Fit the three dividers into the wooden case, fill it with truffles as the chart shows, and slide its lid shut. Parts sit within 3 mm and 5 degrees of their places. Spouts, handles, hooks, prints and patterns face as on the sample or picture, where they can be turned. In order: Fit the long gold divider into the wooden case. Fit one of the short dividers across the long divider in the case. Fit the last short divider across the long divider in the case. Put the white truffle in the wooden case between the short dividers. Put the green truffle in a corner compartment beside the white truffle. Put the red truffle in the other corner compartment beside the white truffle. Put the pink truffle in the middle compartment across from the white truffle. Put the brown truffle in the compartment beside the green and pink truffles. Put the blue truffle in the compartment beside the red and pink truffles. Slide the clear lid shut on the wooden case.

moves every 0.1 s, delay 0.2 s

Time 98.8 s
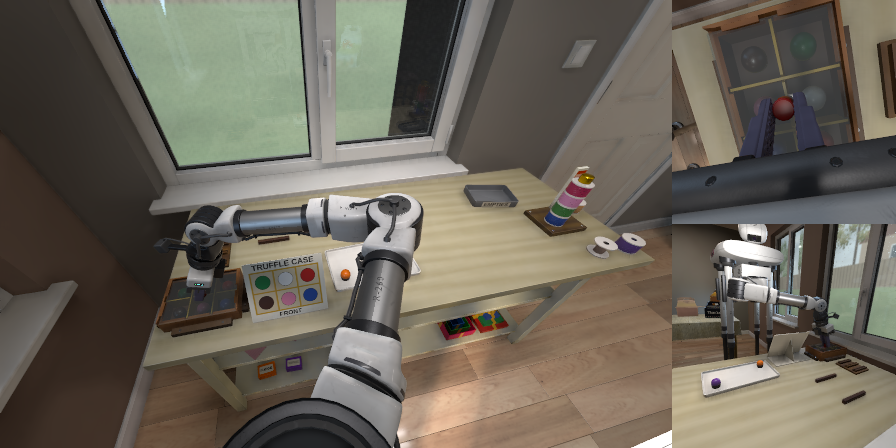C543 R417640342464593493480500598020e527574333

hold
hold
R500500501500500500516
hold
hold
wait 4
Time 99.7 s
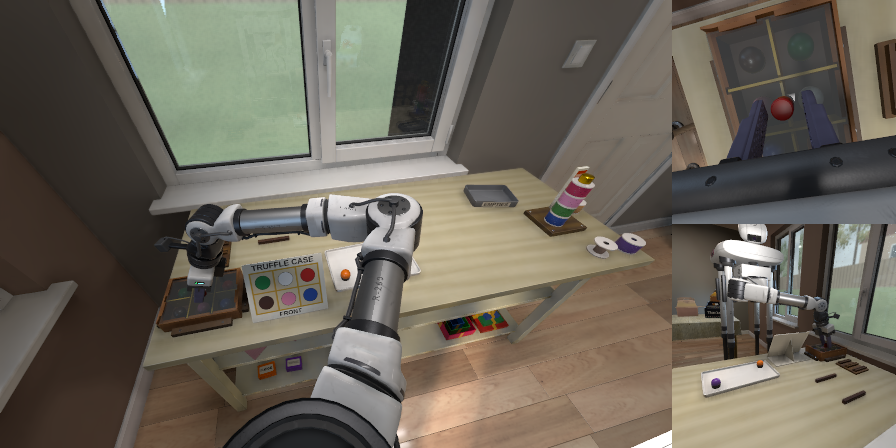C543 R417640343464593493480500598036e527574333

hold
R502496500
R504488500
R508479501e510492496
R511471502e511490495
R514467503
R514465503
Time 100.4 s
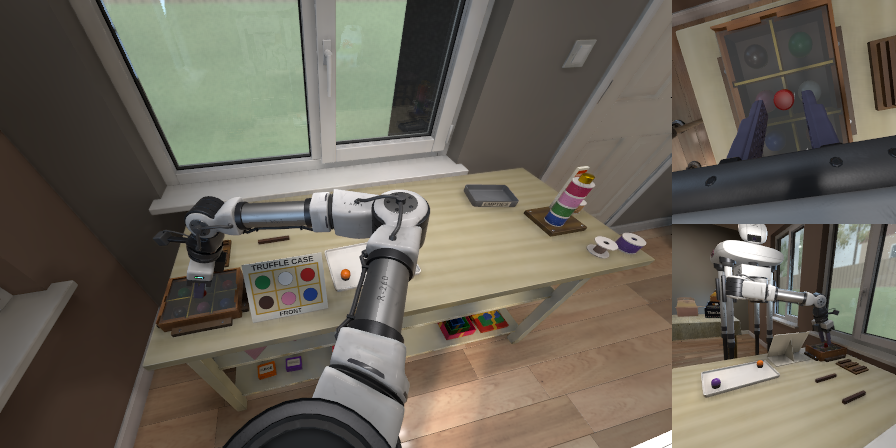C543 R420631343464593493480500598036e530571332

R512470503500500500500
R509477502
R505486501
R502494500
hold
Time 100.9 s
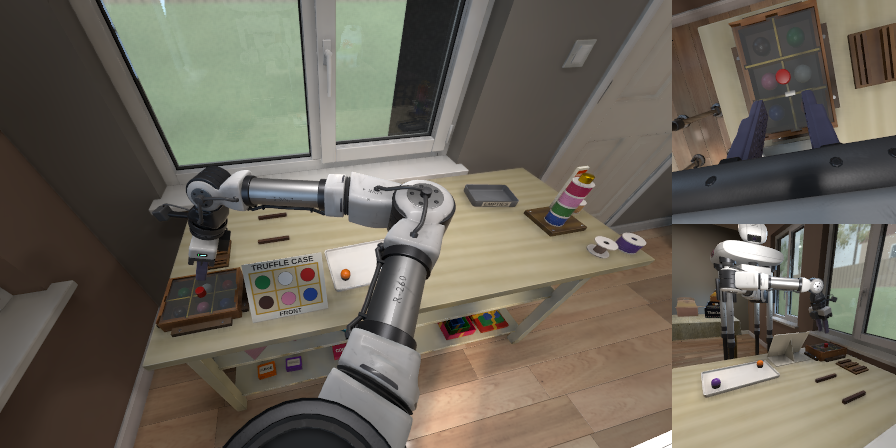C543 R426617344464593493480499598036e535565329

hold
hold
R500500500
hold
hold
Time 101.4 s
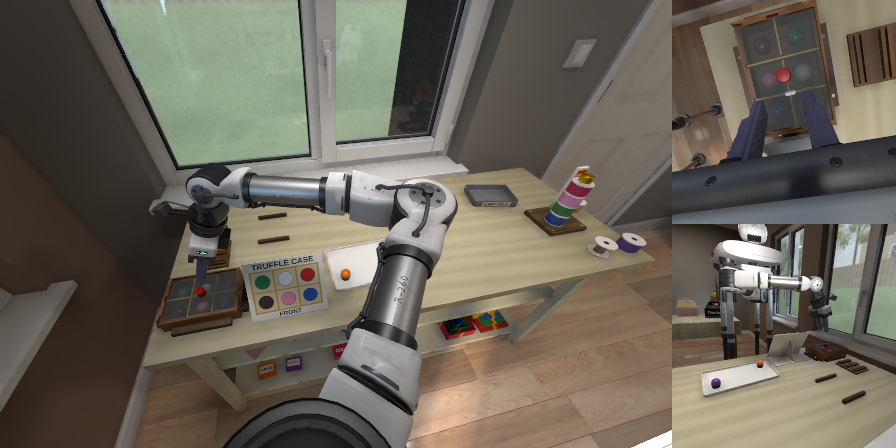C543 R426617344464593493480499598036e535564329

hold
hold
hold
hold
hold
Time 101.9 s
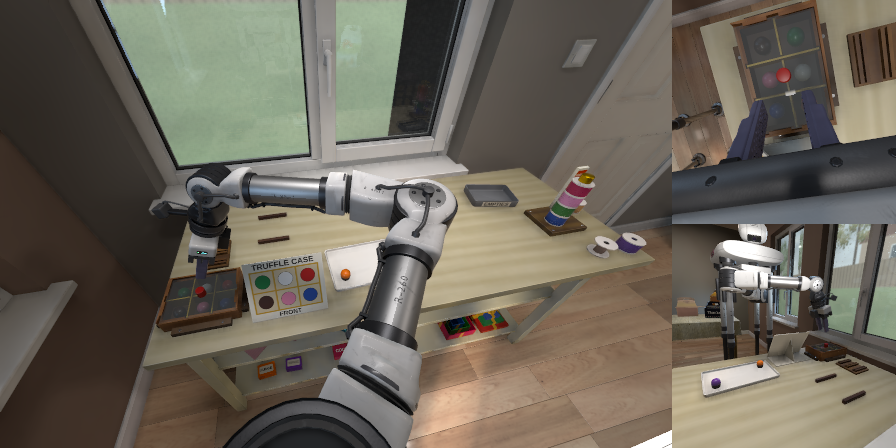C543 R426617344464593493480500598036e535564329

done
